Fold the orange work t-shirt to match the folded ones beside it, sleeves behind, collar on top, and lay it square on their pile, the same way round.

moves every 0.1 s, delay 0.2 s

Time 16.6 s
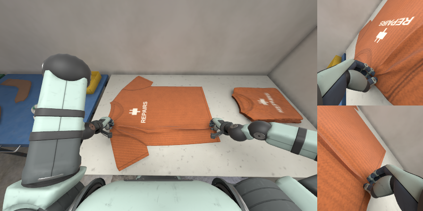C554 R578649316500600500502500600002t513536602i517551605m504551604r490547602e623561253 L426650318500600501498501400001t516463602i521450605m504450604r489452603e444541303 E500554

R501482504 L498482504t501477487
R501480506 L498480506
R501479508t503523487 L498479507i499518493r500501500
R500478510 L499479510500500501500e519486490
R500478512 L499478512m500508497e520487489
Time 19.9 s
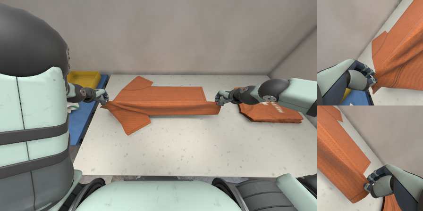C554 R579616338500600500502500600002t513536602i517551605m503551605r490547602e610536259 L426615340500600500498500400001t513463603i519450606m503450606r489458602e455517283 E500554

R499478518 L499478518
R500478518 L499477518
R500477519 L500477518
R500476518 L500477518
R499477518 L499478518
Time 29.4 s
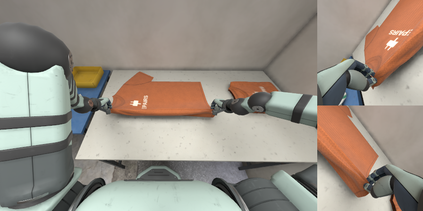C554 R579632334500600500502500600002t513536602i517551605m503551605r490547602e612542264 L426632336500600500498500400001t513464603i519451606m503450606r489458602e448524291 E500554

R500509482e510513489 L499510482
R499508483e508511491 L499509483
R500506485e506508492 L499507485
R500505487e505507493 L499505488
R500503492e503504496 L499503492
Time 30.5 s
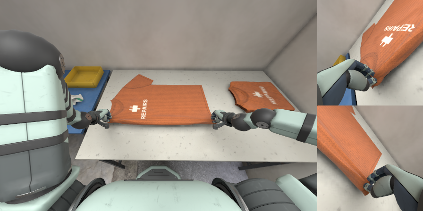C554 R579639322500600500502500600002t513536602i517551605m503551605r490547602e619551256 L425639324500600500498500400001t513464603i519451606m503450606r489458602e441527293 E500554

hold
R499501497 L499502497
R499503495 L499504495
R500506492 L500506492
R500507491 L500507491
R499507491 L499508491
R499507492 L499509492
R499508492 L499509492
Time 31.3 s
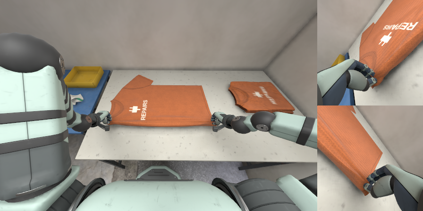C554 R579642320500600500502500600002t513536602i517551605m503551605r490547602e620553255 L425642322500600500498500400001t513464603i519451606m503450606r489458602e439528294 E500554

R500508492 L499508492
R500507493 L499507493
R500505494 L500506494
R500503496
L499501498
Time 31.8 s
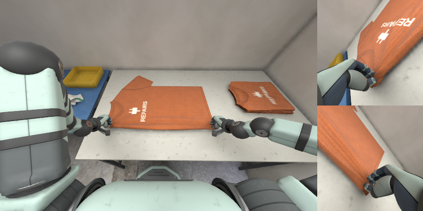C554 R578646316500600500502500600002t513536602i517551605m503551605r490547602e621557253 L425646318500600500498500400001t513464603i519451606m503450606r489458602e435532297 E500554

hold
hold
Rt503520489i500484494 Lt503476487i498518492m501510495r500499500
Rt502518491i500486495m500493497 Lt501487494i498512495m500507497r500497500
Rt502516493i500487496m500494498 Lt499503500i498502499m500501499r500493500
R500498499t500507498i500492498m500496499r500501500 Lt498508501i496498499m500499499
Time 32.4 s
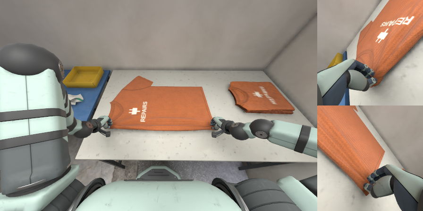C554 R578647316500600500502500600002t513536602i517551605m503551605r490547602e622558252 L425647318500600500498500400001t514464603i520451606m504450606r489458602e434533297 E500554

Rt499496501i501497499m500499500r500503500 Lt499509502i498498500r500494500
Rt499492502i501500500m500500501r500504500 Lt499508501i498497500
Rt499490501i501502500m500503500r500505500 Li499497500m500497500r500496500
Rt499491501i500503500r500504500 L500499499t500503500r500496500
Rt500493501 Li501498500
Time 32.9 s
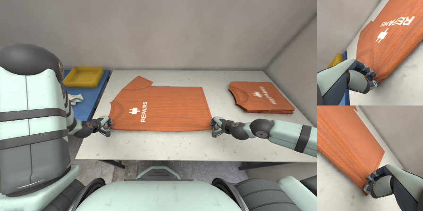C554 R579647316500600500502500600007t513531604i518551605m503551605r490549602e622558252 L425647318500600500498500400010t512472605i518449605m504449605r489450602e434533297 E500554

Rt500499500 Lt501500500
Rt500499500i500503500m500503500r500503500 L499499499t500502500i500497500m500497500r500497500
R499498499 Lt500502500
hold
hold
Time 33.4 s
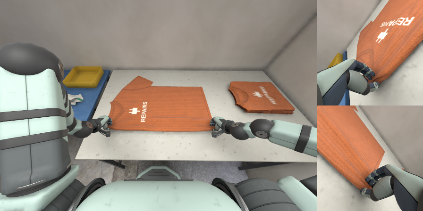C554 R579647316500600500502500600019t512523605i518555605m503555605r490554602e622558252 L425647318500600500498500400017t512475605i518446605m504446605r489445602e434533297 E500554

Rt500497500i500503500m500503500r500503500 Lt500503500i500497500m500497500r500497500
hold
Ri500502500 L499499499
hold
Rt500497500i500503500m500502500r500503500 Lt500503500i500497500m500497500r500497500
R500498498 L500499499
Ri500502500
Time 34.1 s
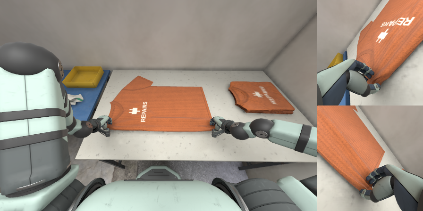C554 R578647316500600500502500600026t512520605i518558605m503559605r490559602e622558253 L425646318500600500498500400025t512479605i517442605m504441605r489441602e434533297 E500554

hold
R500497500t501498500i500501500m500502500r500502500 L499497500t501502500i500498500m500499500r500499500e505500501
R500493501 L499493501
R500488501t500497500i500503500m500503500r500503500 L499489501t500504500i500497500m500497500r500497500
R499486501m500503500 L499487501t500503500
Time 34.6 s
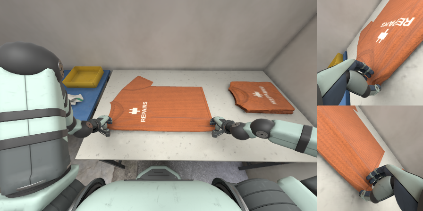C554 R578646316500600500502500600031t512518605i518561605m503561605r490562603e622557252 L425646318500600500498500400030t512482604i517439605m504439605r489438602e435532297 E500554

R499483501t500497500i500503500r500502500 L499484501t500503500i500497500m500497500r500497500
R500482502t500497500i500503500m500503500r500503500 L499483501t500503500i500497500m500497500r500497500
R500483502 L499483501t500503500m500497500
R500484501t500496500i500504500m500504500r500504500 L500484501t500504500i500497500m500497500r500496500
R500485501t500497500i500502500m500502500r500502500 L499485502r500498500
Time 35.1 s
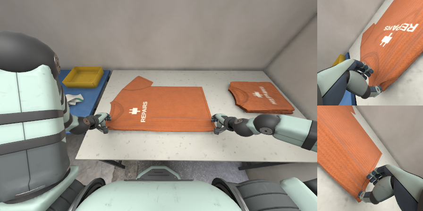C554 R578639317500600500502500600038t513514605i518565605m503565605r490565603e620552252 L425639319500600500498500400038t513486604i517435605m504435605r489435602e439526293 E500554

R500486501t500496500i500503500m500503500r500503500 L499487502t500503500i500497500m500497500r500497500
R499490500 L499491501
R499495499
hold
hold
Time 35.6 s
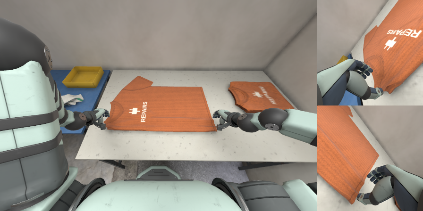C554 R579632318500600500502500600047t512509605i518569605m503569605r490569603e619546251 L425632320500600500498500400047t512490604i518431605m504431605r489431602e442521288 E500554

R500499507 L500499507
R499499515 L500499514
R499499521 L500499521
R499499523 L500499524
R499498526 L500499527
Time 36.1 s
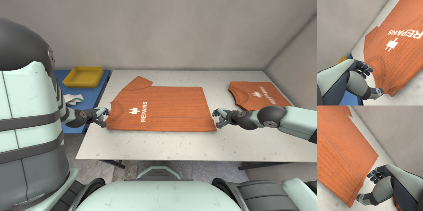C554 R579632321500600500502500600048t512509605i518569605m503569605r490570602e617545254 L425632323500600500498500400047t512491604i518431605m504430605r489430602e444521289 E500554

R499499528 L500499528
R499499530501499500500 L500499530
R499499532 L500500533
R499500534 L500500534
R499501534e485503526 L500501534500499501500
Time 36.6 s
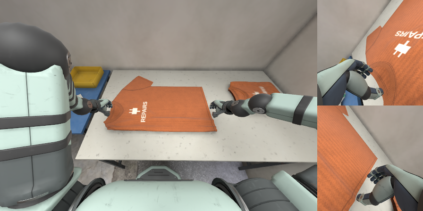C554 R579632335500600500502500600048t512509605i518569605m503569605r490570602e611541265 L426632337500600500498500400047t512491604i518431605m504430605r489430602e448524291 E500554

R499502534e485506526 L500502535
R500503534 L501503536
R499504535 L500504535
R499505534 L500506535
R499507533 L500507534
